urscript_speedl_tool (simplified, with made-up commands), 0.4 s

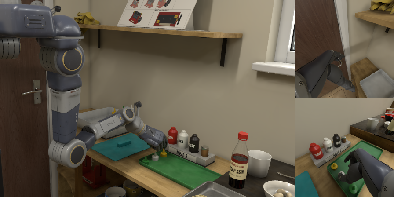R 68 525 1211, 17 82 55, 96 -1 -28, 27, tips 15 18 125, 15 77 125, 6 43 75, -10 40 66, -21 39 59. L -496 140 1575, 37 88 30, 63 0 -78, 96, tips 15 12 123, 21 -106 124, 4 -106 125, -13 -107 122, -28 -104 102. Base. Camera 602, 1 25 97, 100 -5 0

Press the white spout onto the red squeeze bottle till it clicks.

right: speedl(in_tool([-0.025, -0.023, 0.013, -0.02, 0.00, 0.05]), a=5)
right: rq_move(191)
right: set_thumb([0.000, 0.015, 0.000])
right: set_index([0.000, -0.009, 0.000])
right: set_middle([0.000, 0.000, -0.002])
right: set_ring([0.000, 0.000, 0.004])
right: set_little([0.000, 0.000, 0.000])
left: speedl(in_tool([0.000, 0.000, 0.000, 0.00, 0.00, 0.00]), a=5)
left: rq_move(0)
left: set_thumb([0.000, 0.000, 0.000])
left: set_index([0.000, 0.000, 0.000])
left: set_middle([0.000, 0.000, 0.000])
left: set_ring([0.000, 0.000, 0.000])
left: set_little([0.000, 0.000, 0.000])
set_base([0.000, 0.000, 0.000])
